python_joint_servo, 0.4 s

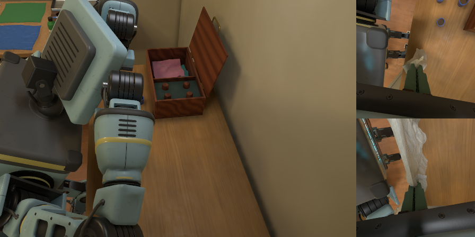R joints 161 36 -80 111 -36 108 -2, 312 -143 349, -20 -1 -98, 98 0 -20, 2. L joints 158 31 -76 109 144 -108 2, 310 114 350, -22 1 -98, 98 0 -22, 2. Torso joints 310. Base. Camera 356 -593 959, 17 65 -74, 98 -18 7
right.servo_j([2.816, 0.632, -1.392, 1.932, -0.622, 1.891, -0.043])
right.gripper.move(0.002)
left.servo_j([2.762, 0.543, -1.330, 1.895, 2.508, -1.883, 0.030])
left.gripper.move(0.002)
torso.move(0.310)
base.move(0.000, 0.000, 0.000)

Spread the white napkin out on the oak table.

right.servo_j([2.756, 0.658, -1.406, 2.021, -0.679, 1.829, -0.032])
right.gripper.move(0.003)
left.servo_j([2.700, 0.566, -1.346, 1.983, 2.451, -1.824, 0.040])
left.gripper.move(0.003)
